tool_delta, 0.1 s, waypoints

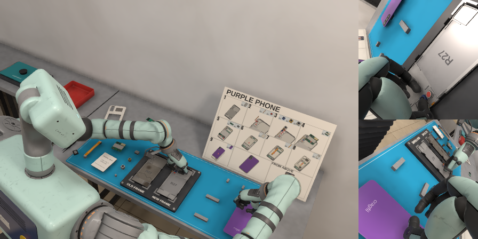R 262 993 693, 0 100 0, -85 0 53, 1, tips 15 29 91, 15 50 92, 6 36 62. L 37 1039 893, -6 98 18, -90 -13 41, 6, tips 14 -26 91, 15 -51 92, 5 -37 57. Base. Camera 1053, 3 66 75, 100 -4 0

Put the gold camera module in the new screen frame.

R500500500500500500501t499500500i500500500m500500500 L498501490499500500499t500499500i500500500m500500504 B500500500
